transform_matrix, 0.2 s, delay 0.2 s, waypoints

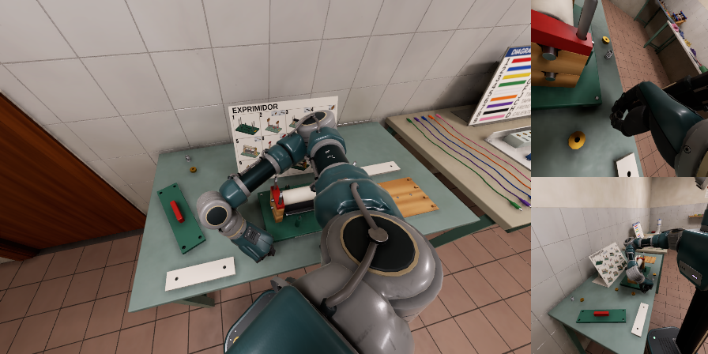R 242 -157 48, 0 0 -100, -91 -42 0, 10, tips 15 33 125, 24 56 126, 6 60 125, -10 40 60, -21 40 54. Base. Head -43 52. Camera 108 -55 607, 45 -42 -79, -68 -73 0
matrix: 0.417 -0.909 0.001 0.242 -0.909 -0.417 0.000 -0.157 0.000 -0.001 -1.000 0.048; gripper: 0.010; thumb: 0.015 0.033 0.125; index: 0.024 0.056 0.126; middle: 0.006 0.060 0.125; ring: -0.010 0.040 0.060; little: -0.021 0.040 0.054
base: 0.000 0.000 0.000
head: -0.751 0.900

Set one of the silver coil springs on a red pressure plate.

matrix: 0.412 -0.911 0.001 0.244 -0.911 -0.412 -0.001 -0.162 0.002 -0.001 -1.000 0.059; gripper: 0.000; thumb: 0.016 0.044 0.121; index: 0.022 0.049 0.124; middle: 0.006 0.056 0.123; ring: -0.011 0.042 0.056; little: -0.021 0.041 0.052
